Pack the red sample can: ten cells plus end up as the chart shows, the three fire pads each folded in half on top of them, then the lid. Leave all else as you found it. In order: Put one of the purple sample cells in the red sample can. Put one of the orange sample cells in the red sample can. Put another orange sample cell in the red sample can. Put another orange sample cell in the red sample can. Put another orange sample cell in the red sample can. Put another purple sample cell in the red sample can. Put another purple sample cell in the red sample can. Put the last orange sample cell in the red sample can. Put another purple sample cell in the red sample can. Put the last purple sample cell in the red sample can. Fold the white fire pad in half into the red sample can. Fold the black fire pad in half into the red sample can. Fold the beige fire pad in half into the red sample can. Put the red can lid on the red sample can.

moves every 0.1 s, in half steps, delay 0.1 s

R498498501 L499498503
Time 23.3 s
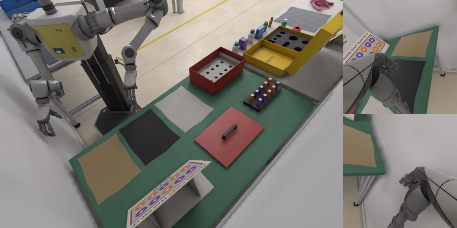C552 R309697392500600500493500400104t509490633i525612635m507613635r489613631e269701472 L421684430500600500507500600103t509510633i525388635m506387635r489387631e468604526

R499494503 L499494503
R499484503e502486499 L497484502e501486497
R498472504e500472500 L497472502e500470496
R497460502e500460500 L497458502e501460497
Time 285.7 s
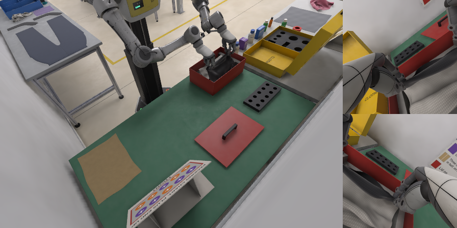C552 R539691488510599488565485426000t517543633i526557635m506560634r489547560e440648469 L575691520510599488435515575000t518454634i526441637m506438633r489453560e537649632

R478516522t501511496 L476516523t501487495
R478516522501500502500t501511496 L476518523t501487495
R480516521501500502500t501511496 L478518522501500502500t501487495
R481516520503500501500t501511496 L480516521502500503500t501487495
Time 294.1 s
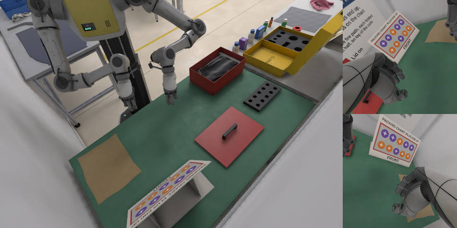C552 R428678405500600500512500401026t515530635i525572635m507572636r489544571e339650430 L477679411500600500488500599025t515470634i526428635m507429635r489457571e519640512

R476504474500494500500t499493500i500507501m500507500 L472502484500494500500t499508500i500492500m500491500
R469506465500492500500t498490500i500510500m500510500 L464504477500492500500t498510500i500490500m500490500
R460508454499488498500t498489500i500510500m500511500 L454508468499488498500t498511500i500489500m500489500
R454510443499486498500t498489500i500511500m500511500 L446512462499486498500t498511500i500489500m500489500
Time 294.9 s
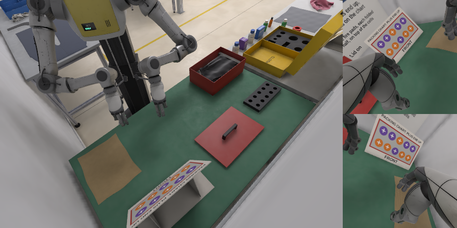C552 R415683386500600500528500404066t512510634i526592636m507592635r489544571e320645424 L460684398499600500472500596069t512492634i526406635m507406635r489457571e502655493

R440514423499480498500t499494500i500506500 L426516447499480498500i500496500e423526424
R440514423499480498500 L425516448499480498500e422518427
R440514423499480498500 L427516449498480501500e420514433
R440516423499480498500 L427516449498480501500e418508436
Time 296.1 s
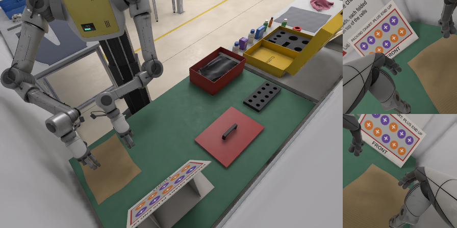C552 R377698337501600500561500421085t510500634i526602635m507601635r489544571e297626414 L415701364500600501439500579084t510500634i526399635m507399635r489457571e451660456

R457560457 L460556470e454480471
R469562469 L473556481498500501500e464482477
R482556485 L488552491
R493546495 L495542496
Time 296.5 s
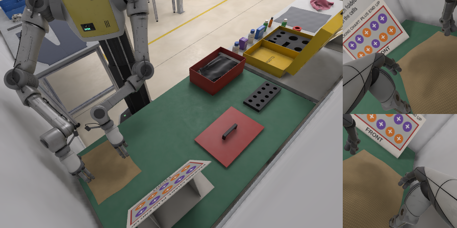C552 R368711327500600500562500422085t510500634i526602635m507601635r489544571e304627413 L406713357501600501438500578084t510500634i526399635m507399635r489457571e441656450

R498536501 L501532502
R501522502 L502520503
R503510505 L502510503
hold
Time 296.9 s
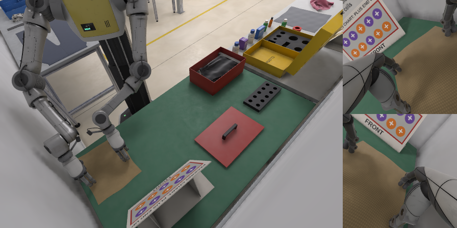C552 R366720325500600500562500422085t510500634i526602635m507601635r489544571e310630413 L405721356500600500438500579084t510500634i526399635m507399635r489457571e437656450

hold
hold
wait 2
R504496507 L505498502
hold
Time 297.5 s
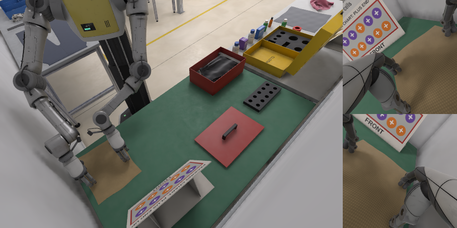C552 R367720325500600499562499422085t510500634i526602635m507601635r489544571e310630413 L405721356500600500438500579084t510500634i526399635m507399635r489457571e437656450

hold
hold
R500500504 L501500502
R502504503 L501502502
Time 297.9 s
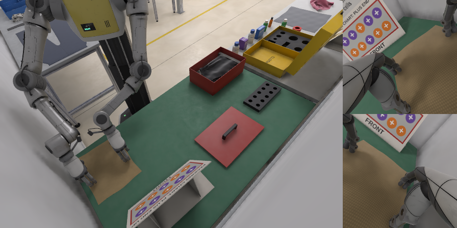C552 R367720326500600499562500422085t510500634i526602635m507601635r489544571e310630413 L405721356500600500438500579084t510500634i526399635m507399635r489457571e438656450

R503508505 L501504502
R501508506500500500500 L502506503
R500508504 L502506503
R500506504 L502504503
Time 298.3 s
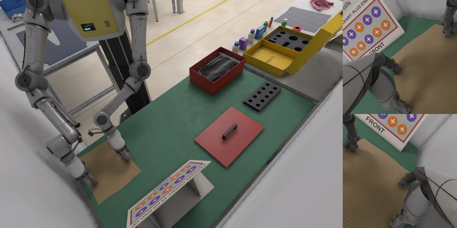C552 R367722326500600500562500422085t510500634i526602635m507601635r489544571e312631414 L405723356500600500438500579084t510500634i526399635m507399635r489457571e437656450

L501502502
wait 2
Rm499500500
Rt500502500i500497500m499498500 Lt500499500i500502500m501502501
Rt501505500i500494500m500495500 Lt501496500i500505500m501506501
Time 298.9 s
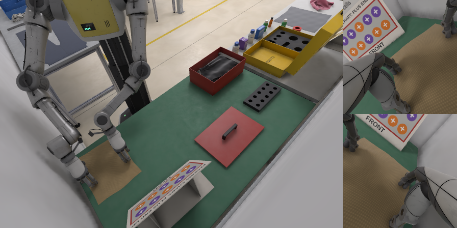C552 R367723326500600499562499422085t510500634i526601635m507601635r489544571e313631414 L405723356500600500438500579084t510500634i526399635m506399635r489457571e437655450

Rt501508500i500491500m500491500 Lt501493500i500508500m500509500
Rt502510500i500490500m500488500 Lt502490500i500510500m500512500
Rt502511500i500489500m500488500 Lt502489500i500511500m500512500
Rt502511500i500489500m500488500 Lt502490500i500511500m500499500
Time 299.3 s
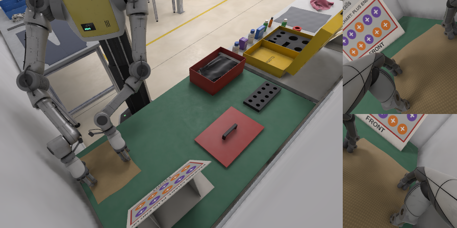C552 R367723326500600499562499422065t512510634i526589635m507593635r489544571e313631414 L405723355500600499438501579065t512489634i526410635m507406635r489457571e437655450

Rt502511500i500489500m500488500 Lt502490500i500511500m500497500
Rt502510500i500495500m500488500 Lt502491500i500505500
Rt501509500i500495500m500489500 Lt501491500i500505500
Rt500503500m500495500 Lt500497500i500506500
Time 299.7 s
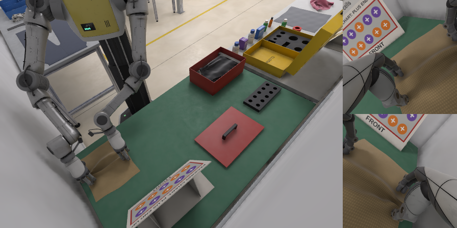C552 R367723326500600499562499422045t513519634i526580635m507582636r489544571e313631414 L405723356500600500438500579053t513480634i526418636m507404635r489457571e437655450

Rt500503500m500496500 Lt500497500
Rt500499500i500501500m500499500 Lt501497500
Rt500506499i500498500m500496499r500500499 Li499503499m500503500
Rt501512498i499495499m500493498r500500497 Lt500492499i499506499m500506500r500500498
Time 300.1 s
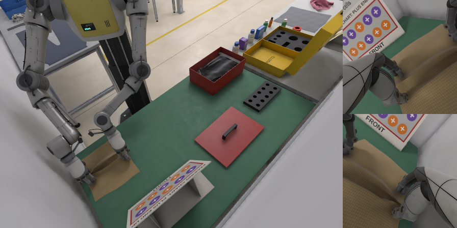C552 R367723326500600499562499422041t514521634i526578635m507580636r489544571e313631414 L405723355500600499438501579049t514477634i526420636m507403635r489457571e437655450

Rt501515498i499493499m499492498 Lt501487497i499509498m500509499r500500497
Rt501513498i499493499m499493499r500500497 Lt501487497r500500497
Rt500507499m500496500r500500497 Lt500490497i500506499m500508499r500500497
Rt499502500i500497500r500500497 Lt500494499i500504500m500507500r500500497
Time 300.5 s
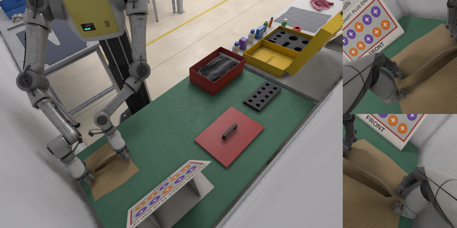C552 R367723326500600500562500422019t516535632i525570634m506571634r489544567e313631414 L405723355500600500438500579028t516465632i525429634m507410634r489456568e437655450

Rt499498500r500500497 Lt499496500i500504500r500500497
Rt499497501m500500501r500501497 Lt498512503i501493501m500501501r500500505
Rt499496501r500501499 Lm500503501
Ri501500500r500501501 Lt498512502m500507500r500500505
